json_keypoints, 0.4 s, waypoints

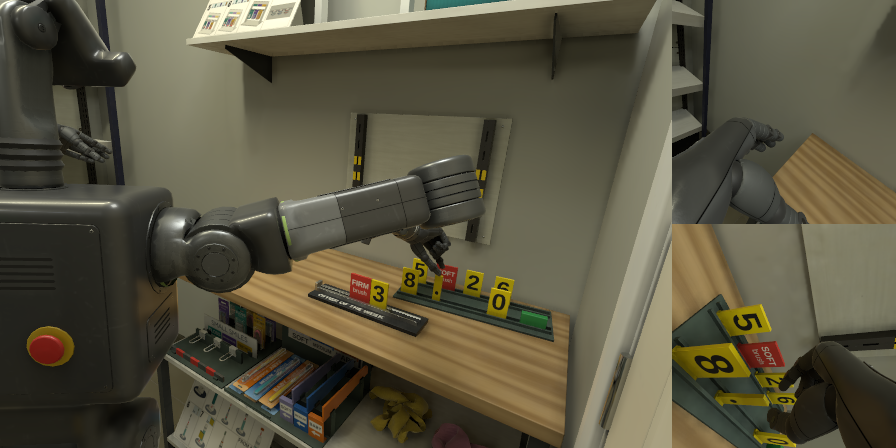R 372 -693 962, -27 -56 -78, 83 -55 12, 12, tips 15 28 124, 15 66 125, 7 43 74, -10 40 66, -22 40 59. L 594 208 1190, 20 -80 -56, -97 -25 1, 96, tips 15 12 123, 21 -106 124, 4 -106 125, -13 -107 122, -28 -104 102. Base. Camera -453 -324 1308, 96 -11 -27, -10 -99 5
{"right": {"points": [404.1, -625.6, 1056.0, 359.1, -684.6, 960.3, 385.3, -702.1, 964.0], "thumb": [15.2, 27.9, 124.3], "index": [15.1, 66.3, 125.3], "middle": [6.7, 43.0, 73.9], "ring": [-9.8, 40.1, 65.9], "little": [-21.6, 39.5, 59.2]}, "left": {"points": [570.4, 303.7, 1257.3, 538.2, 193.3, 1190.0, 650.6, 222.0, 1189.1], "thumb": [15.0, 12.0, 123.1], "index": [21.1, -105.6, 124.2], "middle": [4.0, -106.2, 125.3], "ring": [-12.6, -106.9, 121.5], "little": [-28.1, -104.4, 102.2]}, "base": [0.0, 0.0, 0.000]}

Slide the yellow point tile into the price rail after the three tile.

{"right": {"points": [404.4, -625.8, 1020.5, 363.4, -687.4, 925.4, 381.6, -699.5, 928.0], "thumb": [15.3, 35.2, 124.3], "index": [16.2, 58.0, 125.5], "middle": [6.7, 43.1, 74.1], "ring": [-9.9, 40.0, 65.9], "little": [-21.3, 39.5, 58.6]}, "left": {"points": [569.7, 303.0, 1257.7, 537.4, 192.6, 1190.4, 649.9, 221.1, 1189.6]}, "base": [0.0, 0.1, 0.001]}
